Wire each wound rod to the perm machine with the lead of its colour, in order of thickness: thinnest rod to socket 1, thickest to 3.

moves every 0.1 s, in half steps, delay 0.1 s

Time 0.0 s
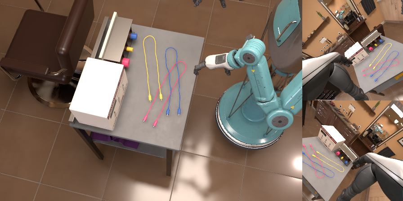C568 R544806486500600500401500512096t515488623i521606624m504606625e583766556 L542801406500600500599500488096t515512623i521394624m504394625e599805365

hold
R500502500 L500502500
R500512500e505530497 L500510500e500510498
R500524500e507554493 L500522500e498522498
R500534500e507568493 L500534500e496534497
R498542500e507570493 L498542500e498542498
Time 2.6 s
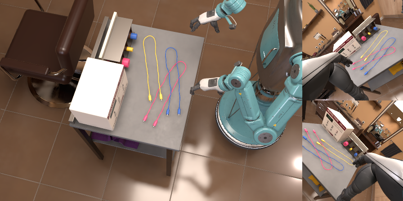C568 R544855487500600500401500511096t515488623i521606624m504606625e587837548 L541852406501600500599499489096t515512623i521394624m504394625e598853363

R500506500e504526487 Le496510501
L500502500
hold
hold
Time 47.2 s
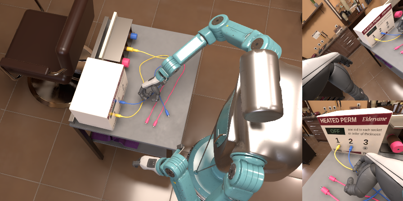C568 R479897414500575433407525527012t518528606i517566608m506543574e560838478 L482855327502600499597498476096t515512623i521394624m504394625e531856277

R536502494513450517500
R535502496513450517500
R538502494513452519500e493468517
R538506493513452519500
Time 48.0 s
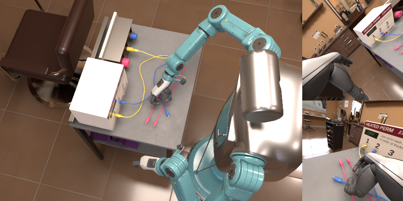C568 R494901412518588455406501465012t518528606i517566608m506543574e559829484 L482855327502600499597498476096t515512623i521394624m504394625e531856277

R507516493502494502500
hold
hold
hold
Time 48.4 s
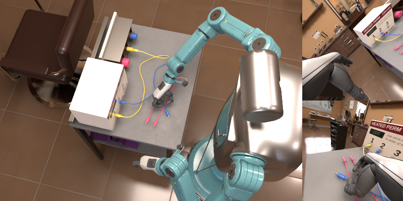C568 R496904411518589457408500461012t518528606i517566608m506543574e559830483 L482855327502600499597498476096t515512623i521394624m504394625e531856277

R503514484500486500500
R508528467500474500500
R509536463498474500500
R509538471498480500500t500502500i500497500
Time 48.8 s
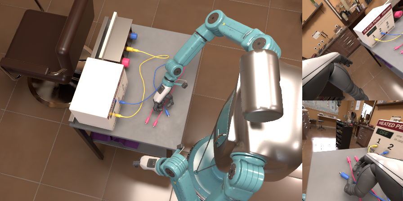C568 R497908406523588459413500450012t518528606i517566608m506543574e556832480 L482855327502600499597498476096t515512623i521394624m504394625e531856277

R507530485t500504500i500495500
R503518494t500504500i501495500
Rt500503500i501495500
R500504502t500502500i501495500
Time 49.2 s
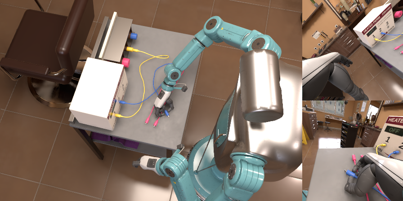C568 R498913403526588460417499445007t518531606i518563608m506543574e555837476 L482854327502600499597498476096t515512623i521394624m504394625e531856277

Rt500502500i500495500
Rt499502500i500495500
Rt500499500i500499499
Rt501510495i502489494m500500498
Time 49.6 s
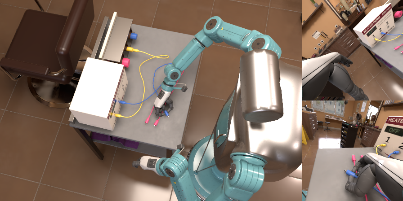C568 R498913403525588460417499445003t518533606i518559608m506543574e555837475 L482855327502600499597498476096t515512623i521394624m504394625e531856277

Rt502521488i504480486m500500497
Rt504528481i506475480m500500497
Rt504526482i506475481m500500497
Rm500500497
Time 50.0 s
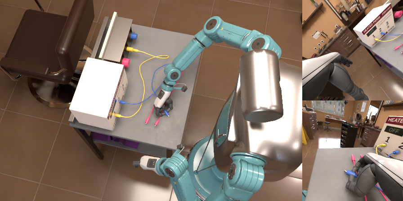C568 R498913404525588460417499445000t518535605i519558607m506543571e555837475 L482855327502600499597498476096t515512623i521394624m504394625e531856277

Rt504526482m500500497
Ri506474480m500500497
Rt504526481m500500497
R502498502
R499476504500502498500m500500497
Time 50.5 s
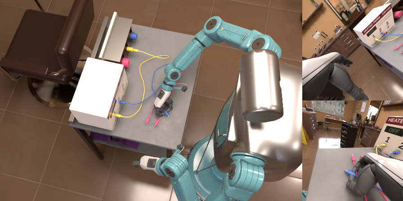C568 R498913404525588460417499445000t518536605i519558608m506543567e555837476 L482854327502600499597498476096t515512623i521394624m504394625e531856277

R496458513498510498500m500500497
R491456539495526493500t503523485i505476483
R488468565494542489500t503519488i505479486m500500497e525462541
R486478577494550487500t502516491i504482489
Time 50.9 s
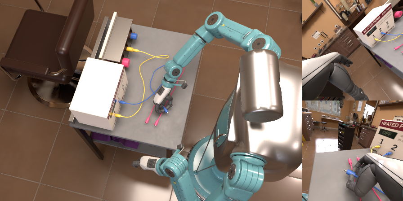C568 R497906407524587457412500452000t518536606i519558608m506543564e557833480 L482855326502600499597498476096t515512623i521394624m504394625e531856277

R486480577494550487500t502513493i503485492m500501498
R486482577493550484500m500502499
R486482577493552484500
R488484577493552484500
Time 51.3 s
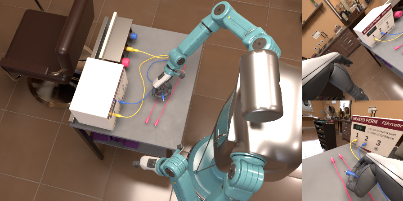C568 R493901423514583446401508486000t518535606i518558609m506544561e563826488 L482855327502600499597498476096t515512623i521394624m504394625e531857277

R488486577494552487500
R488488577494552487500
R486488577495552485500i503485491m500500501
R486490577493552484500
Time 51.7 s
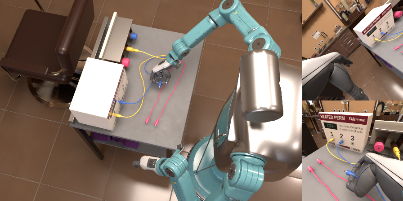C568 R491898439501579439404519523001t518535606i518557609m506545561e572824492 L482855327502600499597498476096t515512623i521394624m504394625e531857277

R489492575493552484500
R489494575494552487500
R487496575494552487500
R487500575495552485500
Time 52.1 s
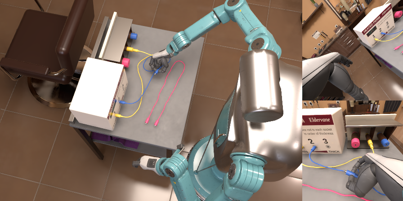C568 R487896455486577438422530555001t518535606i519557609m506545562e576823493 L482855327502600499597498476096t515512623i521394624m504394625e531857277

R487500573495552485500e496494501
R487502573494552487500e492494501
R487502573494550487500
R487504573495550485500t502515491i503484490
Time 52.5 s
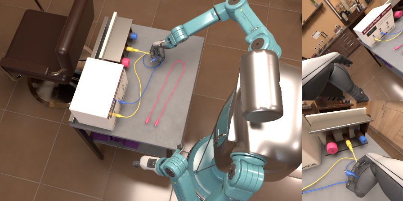C568 R484896471471577442451540578001t518535606i519557609m506545562e576822493 L482854327502600499597498476096t515512623i521394624m504394625e531857277

R487504573495552485500t502516491i503484489
R487506573494552487500t503519489i504481487
R485506571494550487500t503521487i505479485
R481506572495550485500t503524484i505477483
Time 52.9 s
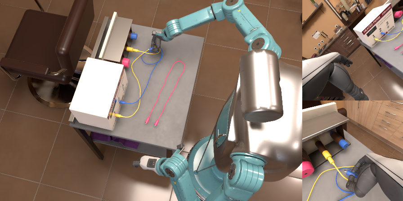C568 R481897486459578452487547587001t518535606i518557608m506545562e572823492 L482855327502600499597498476096t515512623i521394624m504394625e531857277

R476506565496546487500t504526481i506475480
R468510543497530491500t504527480i506474478
R466508522499516496500i506474478
R478504508
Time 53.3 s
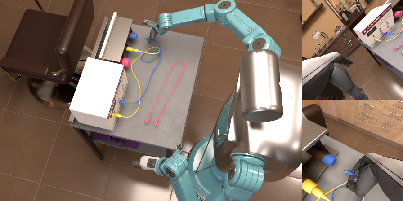C568 R476899500453580462518550585001t518536606i519557608m506545562e563825488 L482855327502600499597498476096t515512623i521394624m504394625e531857277

Rt503523484i505476482
Rt503520487i504479485m500501498
Rt502516490i503483489
Rt502513492i503486491m500500499
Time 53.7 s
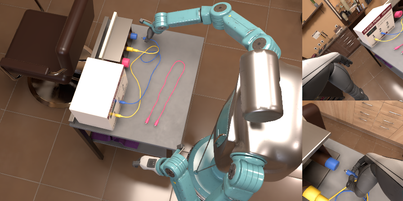C568 R473899501453580463520550584001t517536606i519557608m506545562e559826486 L482854327502600499597498476096t515512623i521394624m504394625e531857277

Rm500499501
hold
R498500502
R483500505500504502500
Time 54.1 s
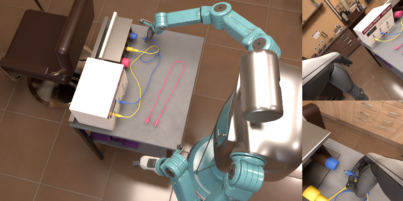C568 R473899501453580463520550584001t517535606i518557608m506545561e559826486 L482855327502600499597498476096t515512623i521394624m504394625e531857277

R470498507
R473498505502504502500
R481498505
R487500504
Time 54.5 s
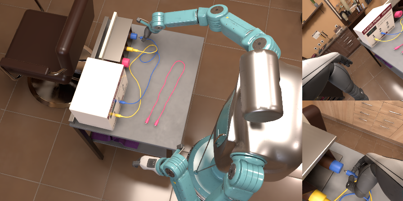C568 R468899502451580465522551584001t517535606i518557608m506545562e555826483 L481855327502600499597498476096t515512623i521394624m504394625e531857277

R487498502
R487498502
R487498502
R486498501t503517491i504484490m500500501
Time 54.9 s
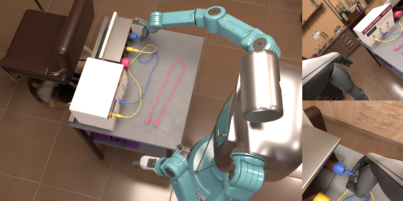C568 R466899503451580465522550584001t517535606i518557608m506545562e552827481 L482854327502600499597498476096t515512623i521394624m504394625e531857277

R484498501t503520489i504481488
R482498499t505522486i505479485
R478496498t506525484i506477483
R476494498t506527482i506475480
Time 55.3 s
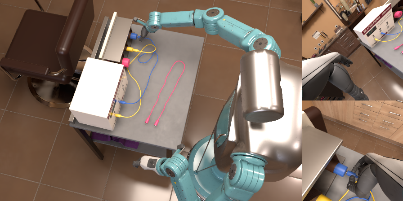C568 R465899503451580465523550584001t515535606i518557608m506545562e550827479 L482854327502600499597498476096t515512623i521394624m504394625e531857277

R474492497t507528480i507474479
Rt506527480
R480492497
hold
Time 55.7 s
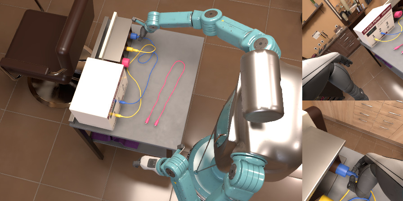C568 R464899503451580466523550584000t515536606i518557608m506545563e548826478 L482854327502600499597498476096t515512623i521394624m504394625e531857277

hold
R492498501t505520487i505479486
R502500502t501506497i501493497
R504502503t500499500i500501500
Rt500499500
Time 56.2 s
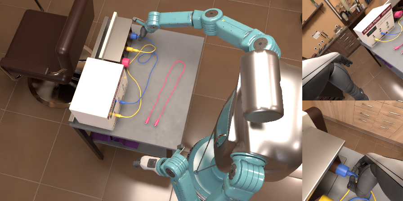C568 R464899503450580466522550584001t515535606i518557608m506545563e549827479 L482854326502600499597498476096t515512623i521394624m504394625e531857277

Rt500498500i500502500
Rt500498499
Rt500494499i499507499m500499502
Rt501492501i499508499m500499506
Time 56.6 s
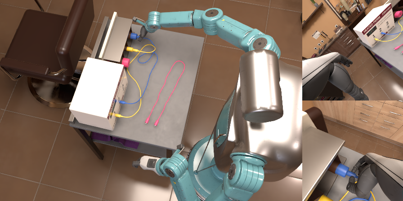C568 R464899503451580465522550584005t515533606i518560609m506545563e550827479 L482855327502600499597498476096t515512623i521394624m504394625e531857277

Rt502492501i499506499m500498507
R504494501t502498501i500502500m500499507
R515476507500498500500t502502500m500500506e524482525
R530460503502496502500i500499500
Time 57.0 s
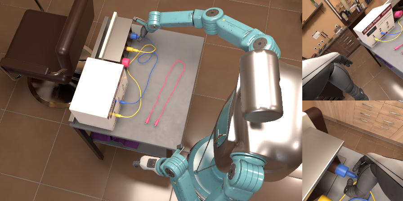C568 R465898504451580465522550584014t516525607i517567608m506543570e550827479 L482855327502600499597498476096t515512623i521394624m504394625e531857277

R544458469505486505500m500500503
R551468430509476506500
R555474408511470506500m500500501
R554476404511468506500
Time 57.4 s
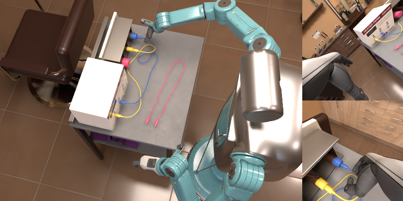C568 R474890495452580464510546588012t517528606i517566608m506543574e563822489 L482854327502600499597498476096t515512623i521394624m504394625e531856277

R552476404509468508500
R552476404509468508500
R552478402511468506500
R550478401511468506500e525488508
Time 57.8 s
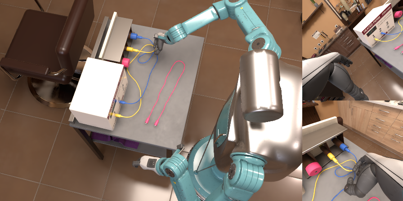C568 R485885475456581460487538591011t517528606i517566608m506543574e575819494 L482855327502600499597498476096t515512623i521394624m504394625e531857277

R544482400511466508500e513494504
R537488397511464508500e504506499
R529500393513464508500e490522490
R519508392513462508500
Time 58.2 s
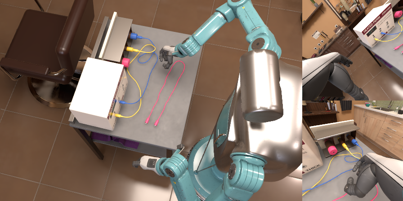C568 R494882454462582457463529588011t517528606i517566608m506543574e579819495 L482854327502600499597498476096t515512623i521394624m504394625e531857277

R507516390513460508500
R499522392513460508500
R490532395515460509500
R482538397515460509500e447548454
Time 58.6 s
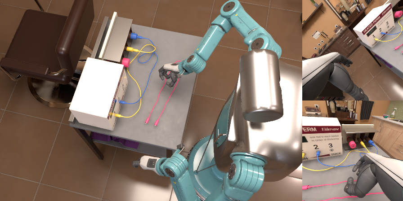C568 R496886431469584456438517576011t517528606i517566608m506543574e572827490 L482855327502600499597498476096t515512623i521394624m504394625e531856277

R478540397514460511500e444544449
R475540400514462511500e446540448
R476544404513464508500e451538445
R479546413511468508500e457534446
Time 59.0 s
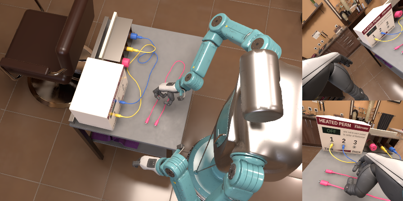C568 R492895409476587458418505557011t517528606i517566608m506543574e561837479 L482855327502600499597498476096t515512623i521394624m504394625e531856277

R485546438507478505500
R490540466
R494524487500498500500
hold
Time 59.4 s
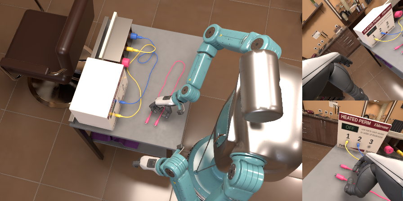C568 R489904398479588459411500546011t517528606i517566608m506543574e555843470 L482855327502600499597498476096t515512623i521394624m504394625e530857277

hold
R500502498
R493516484
R483530471
R483536469
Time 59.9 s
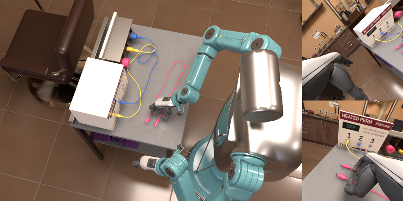C568 R488905397479588458411500546011t517528606i517566608m506543574e554845468 L482854327502600499597498476096t515512623i521394624m504394625e531857277

R488534478t500502500i500497500
R494526489t500505500i500495500
R497516495e495502491
Ri501495500
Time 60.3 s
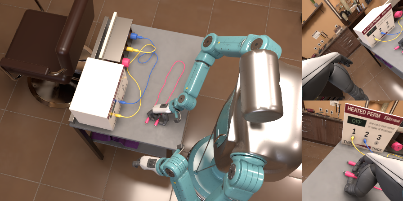C568 R486912392479588458411500546009t517530606i518564608m506543574e553849461 L482855327502600499597498476096t515512623i521394624m504394625e531857277

Ri501495500
R502504502t500501500i501495500
Rt500499500i499500500
Rt501508496i502491495m500500499
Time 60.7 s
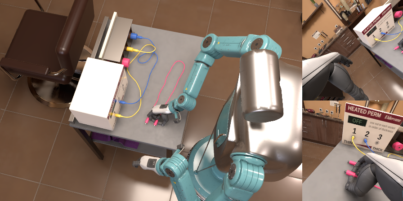C568 R485913391478588458411500546003t518533606i519559608m506543574e552848461 L482855327502600499597498476096t515512623i521394624m504394625e531857277

Rt502519489i504482488m500500497
Rt503526482i505476481
Rt503525484i505478483m500500497
Rt503526483i506476482m500500497
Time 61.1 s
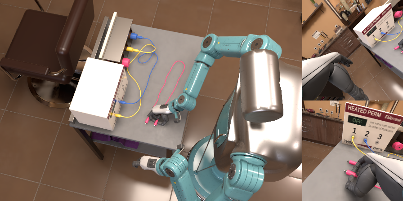C568 R485913391478588458411500546001t518535605i519557607m506543572e552849461 L482855327502600499597498476096t515512623i521394624m504394625e531857277

R500490502m500500497
R497468506498504498500m500500497
R489456514491516494500t503524483i506476482m500500497
R483466529481530491500t502521486i505479485m500500497
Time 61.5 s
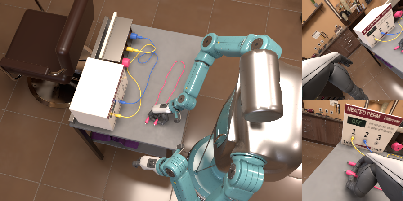C568 R485910392479588458412501547000t518536606i518558608m506543568e552848462 L482855327502600499597498476096t515512623i521394624m504394625e531857277

R477480541476540486500t502517489i504482488m500500497e504492513
R474486546475544483500t501513492i503485491m500500497e502492511
R471488548473546483500t501511494i503487493m500500497e501494508
R472490546472546485500t501513492i503486491m500501498e503498507
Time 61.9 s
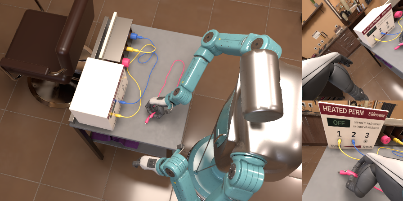C568 R480904399475583451427517567000t518535606i519557608m506543565e552846464 L482854327502600499597498476096t515512623i521394624m504394625e531856277

R474490546474546485500e501498504
R474492546475546483500t502516490i504484489m500502499e500498502
R474490544475546483500t502516491e498496502
R474490544475546483500
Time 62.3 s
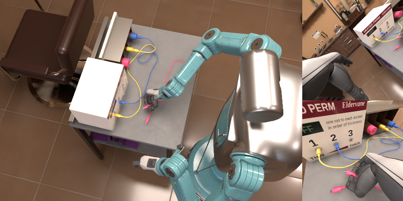C568 R474902409466576445456539581001t518535606i518557607m506545563e553845465 L482855327502600499597498476096t515512623i521394624m504394625e531856277

R472490544474544485500t502519489i504482488
R474490544474544485500t503521486i505479485
R472490544472546485500t503524484i505477483
R468490543475546483500t503526482i506475481
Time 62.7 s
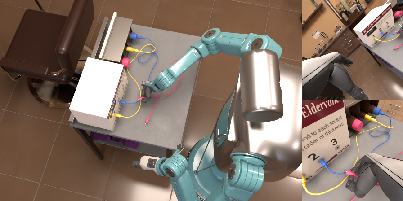C568 R468900418456570443489558581001t518535606i518557607m506546562e552845465 L482855327502600499597498476096t515512623i521394624m504394625e531856277

R463494536478536486500
R457500525485524491500i506475480e470488485
R465504512492514497500
R481502505t503525483i506477481
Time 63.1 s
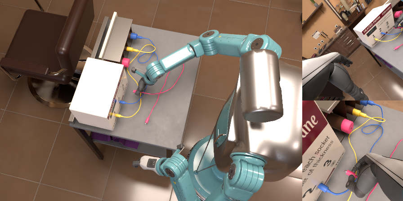C568 R460899425448566445515570570001t518535606i518557608m506546562e548844463 L482855327502600499597498476096t515512623i521394624m504394625e531856277

R496498501500500500500t503521486i505480485m500500499
Rt503518489i504483488m500501498
R500500500t502514492i503486491
Rt502512493i503488492m500500499
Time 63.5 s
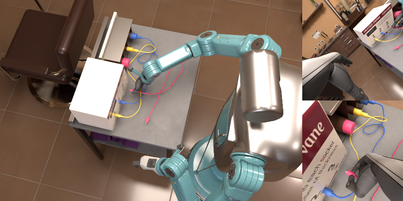C568 R458899426448565446517571568001t518535606i518557608m506546561e546843462 L482854327502600499597498476096t515512623i521394624m504394625e531857277

R498500500t501512493m500499501
R483500503500502498500
R468500507499504496500
R469502505498504498500
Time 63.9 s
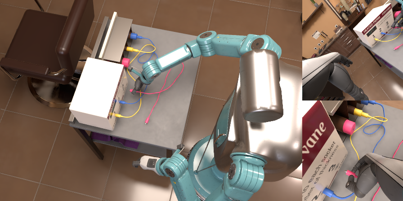C568 R457899426448566446518571568002t518535606i518557608m506546561e545843460 L482854327502600499597498476096t515512623i521394624m504394625e531857277

R479500504
R489500504
R489498504
R489498502
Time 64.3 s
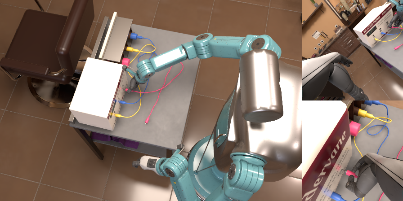C568 R452899427447566446520571568002t518535606i518557608m506545561e541841457 L482854327502600499597498476096t515512623i521394624m504394625e531857277

R487498502t502514493i503487492m500500501
R486498501t502516491i503484490
R483498503t503519489i504482488
R481496503t504521486i505480485
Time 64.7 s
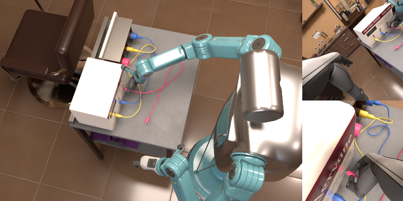C568 R451899428448566446520571568001t517535605i519557607m506545562e540841456 L482854327502600499597498476096t515512623i521394624m504394625e531857277

R481494503t505524485i505477483
R477494504t506526482i506476480
R475492504i506476481
hold
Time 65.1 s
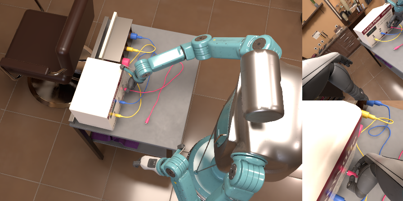C568 R449899428448566446521571568001t515536605i519557607m506545562e538840455 L482854327502600499597498476096t515512623i521394624m504394625e531857277

hold
hold
hold
R493498503t503514493i503486492
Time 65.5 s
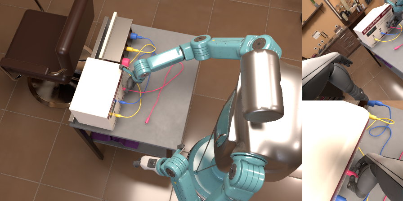C568 R448899428448566447521571568000t515536605i518557607m506545562e538840454 L482854327502600499597498476096t515512623i521394624m504394625e531857277

R500502502t500499500i500499500
R502502502i500501500
Rt500498500i500501500
Rt500498499i500501499
